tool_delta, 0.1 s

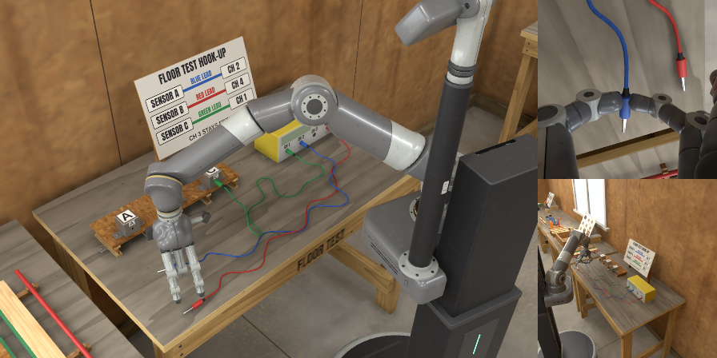R -239 1217 1117, 3 100 -8, 37 -9 -92, 5, tips 0 -17 157, 30 105 172, 0 11 158, -30 104 172. Base. Camera 1278, 0 63 77, 100 0 0

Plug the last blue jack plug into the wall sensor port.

R490481487494496528495t500515491i500495503m500477485r500492504 B500500500
